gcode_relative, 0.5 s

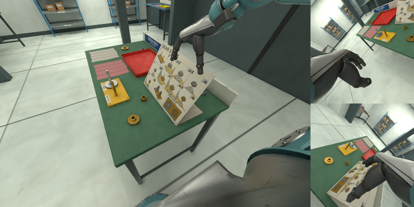R 417 -298 337, -1 1 -100, 99 17 0, 96, tips 15 -12 123, 21 106 124, 4 106 125. L 417 301 338, 0 0 -100, -98 18 0, 41, tips 15 -19 124, 24 -75 125, 6 -75 125. Base. Camera 152 -38 525, 60 -32 -73, -48 -88 0

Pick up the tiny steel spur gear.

M100 (base) 0.0 -39.6 -0.1
